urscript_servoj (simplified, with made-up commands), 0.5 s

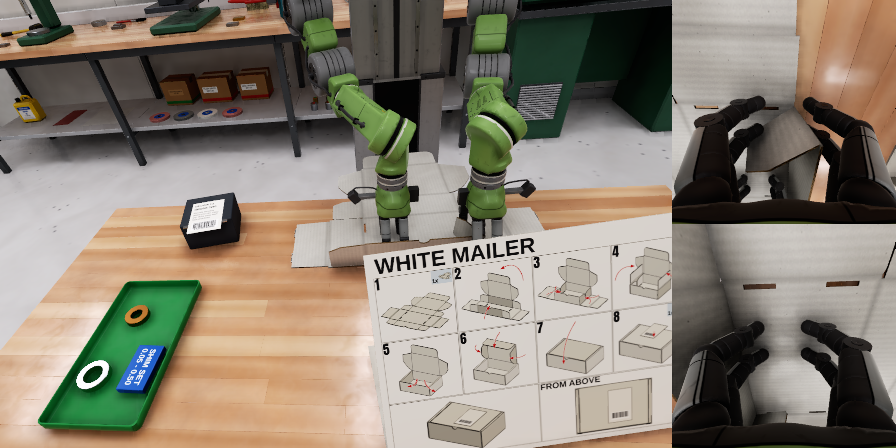R joints -22 -23 60 54 145 110 -14, 421 -58 18, 0 0 -100, -100 -1 0, 40, tips 18 -29 147, 18 27 146, -18 29 147, -18 -27 146. L joints -13 -6 31 75 136 124 -30, 465 111 35, 1 0 -100, 100 1 1, 41, tips 18 28 147, 18 -29 147, -18 -33 147, -18 29 147. Torso joints 784. Base. Camera 1064 -114 601, -77 -8 -63, -2 99 -10
right: servoj([-0.3847, -0.4015, 1.0441, 0.9344, 2.5243, 1.9242, -0.2459])
right: rq_move(174)
right: set_thumb([0.018, -0.029, 0.147])
right: set_index([0.018, 0.027, 0.146])
right: set_middle([-0.018, 0.029, 0.147])
right: set_ring([-0.018, -0.027, 0.146])
left: servoj([-0.2230, -0.1032, 0.5432, 1.3117, 2.3762, 2.1728, -0.5279])
left: rq_move(172)
left: set_thumb([0.018, 0.028, 0.147])
left: set_index([0.018, -0.029, 0.147])
left: set_middle([-0.018, -0.033, 0.147])
left: set_ring([-0.018, 0.029, 0.147])
set_torso([0.784])
set_base([0.000, 0.000, 0.0000])

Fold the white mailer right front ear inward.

right: servoj([-0.3875, -0.3986, 1.0250, 0.9330, 2.5308, 1.8979, -0.2246])
right: rq_move(173)
right: set_thumb([0.018, -0.028, 0.147])
right: set_index([0.018, 0.029, 0.147])
right: set_middle([-0.018, 0.022, 0.147])
right: set_ring([-0.018, -0.031, 0.148])
left: servoj([-0.2610, -0.0635, 0.5262, 1.2831, 2.3837, 2.1632, -0.4834])
left: rq_move(255)
left: set_thumb([0.018, -0.002, 0.135])
left: set_index([0.018, 0.012, 0.129])
left: set_middle([-0.018, 0.007, 0.131])
left: set_ring([-0.018, -0.014, 0.127])
set_base([0.000, 0.000, -0.0002])
